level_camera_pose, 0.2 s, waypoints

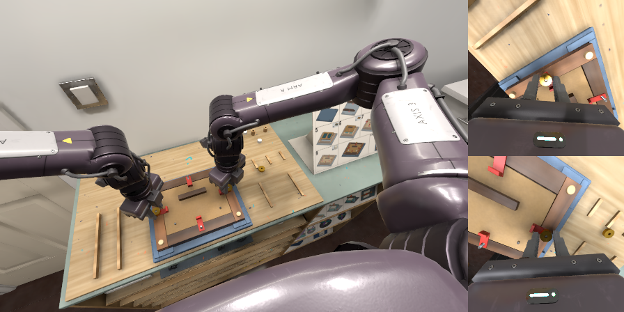R -17 551 315, 0 100 0, 61 0 79, 27. L -232 552 234, 0 100 0, 26 0 97, 28. Base. Camera 630, 0 78 62, 100 0 0
R496638329500600500561500579027 L442638309500600500526500597028 B500500500

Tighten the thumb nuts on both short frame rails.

R496637329499600501518500598027 L442638309500600500482500598028
